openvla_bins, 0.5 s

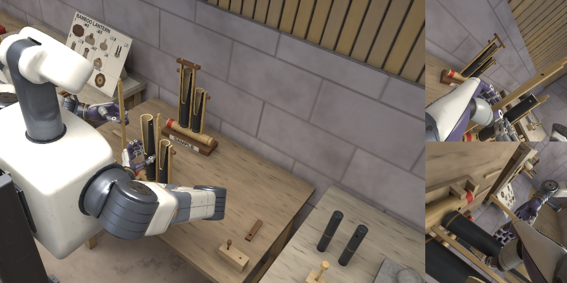R -240 44 1379, 69 -41 59, -72 -42 55, 38, tips 17 18 126, 21 72 127, 4 71 127, -12 83 122, -28 85 110. L -340 -84 1390, 76 51 -41, -64 46 -62, 12, tips 16 -33 124, 21 -59 125, 4 -59 125, -12 -69 122, -28 -71 109. Base. Camera 1133, 10 -75 -65

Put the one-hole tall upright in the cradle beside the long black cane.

128 128 128 128 128 128 130 128 108 130 128 142 129 128 140 129 128 134 128 128 133 127 128 128 128 128 128 128 0 128 128 128 128 128 128 128 128 128 128 128 128 128 128 128 128 128 128
